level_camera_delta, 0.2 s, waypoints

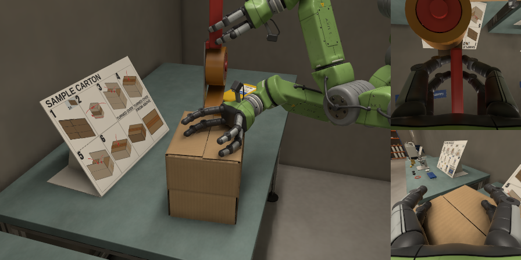R 18 437 785, -75 18 -64, -65 0 76, 109, tips 18 -63 147, 18 62 147, -18 62 147, -18 -62 146. L 55 245 998, -86 50 10, -16 -7 -99, 15, tips 18 16 146, 18 -15 144, -18 -14 145, -18 17 146. Base. Camera 651, 0 47 88, 100 1 0

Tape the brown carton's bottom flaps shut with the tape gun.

R501514500502499497501t500500500i500500500m500510498r500489497 L494501476508500499485t499471484i501538477m501538476r501459474 B500500500
